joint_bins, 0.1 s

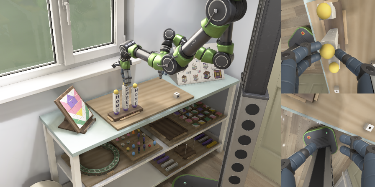R joints 12 -12 120 42 -105 100, 383 -214 278, 0 0 -100, -16 -99 0, 43, tips 0 -31 145, 12 29 147, -12 29 146. L joints -32 31 61 11 -63 157, 586 -107 244, -10 13 -99, 61 -78 -16, 24, tips 0 20 145, 12 -20 146, -12 -20 147. Torso joints 824. Base. Camera 104 1421 1075, 21 -84 -49, -96 -26 3

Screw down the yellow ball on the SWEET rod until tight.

128 128 128 128 128 128 88 128 128 128 128 128 128 128 128 128 130 132 121 144 112 81 7 128 124 126 128 131 127 128 131 127 128 128 128 128
